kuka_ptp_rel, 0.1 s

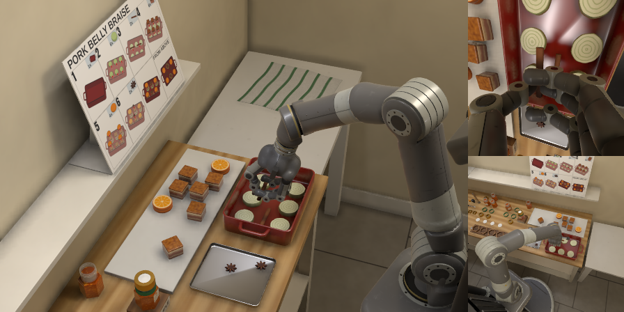R joints -27 12 -37 120 11 45 124, 558 -21 107, 25 9 -96, -91 -33 -26, 4, tips 0 -26 176, 30 -18 147, 0 1 170, -30 -18 147. Torso joints 676. Base. Camera -219 1076 1376, 48 -59 -65, -78 -62 -1

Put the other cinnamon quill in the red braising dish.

PTP_REL {A1 3.23, A2 1.54, A3 0.13, A4 -1.10, A5 1.87, A6 0.80, A7 -4.49}
GRIP(0.0)
